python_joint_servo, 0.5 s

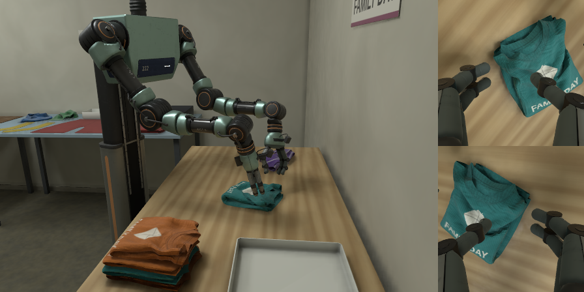R joints 30 -9 60 12 -83 62, 596 -84 98, 10 34 -94, 53 -82 -24, 54, tips 0 -36 145, 12 36 146, -12 35 146. L joints 29 -9 61 12 -83 63, 595 84 97, 11 -34 -93, -51 -82 24, 55, tips 0 36 145, 12 -36 147, -12 -36 147. Torso joints 856. Base. Camera 1032 -1108 565, -47 83 -28, 87 49 -3
right.servo_j([0.522, -0.149, 1.053, 0.207, -1.449, 1.084])
right.gripper.move(0.054)
right.move_thumb(0.000, -0.036, 0.145)
right.move_index(0.012, 0.036, 0.146)
right.move_middle(-0.012, 0.035, 0.146)
left.servo_j([0.513, -0.148, 1.062, 0.214, -1.443, 1.099])
left.gripper.move(0.055)
left.move_thumb(0.000, 0.036, 0.145)
left.move_index(0.012, -0.036, 0.147)
left.move_middle(-0.012, -0.036, 0.147)
torso.move(0.856)
base.move(0.000, 0.000, 0.000)

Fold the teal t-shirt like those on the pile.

right.servo_j([0.510, -0.186, 1.032, 0.120, -1.427, 1.415])
right.gripper.move(0.045)
right.move_thumb(0.000, -0.035, 0.145)
right.move_index(0.012, 0.033, 0.146)
right.move_middle(-0.012, 0.034, 0.146)
left.servo_j([0.507, -0.181, 1.033, 0.140, -1.426, 1.428])
left.gripper.move(0.045)
left.move_thumb(0.000, 0.035, 0.145)
left.move_index(0.012, -0.034, 0.147)
left.move_middle(-0.012, -0.034, 0.146)
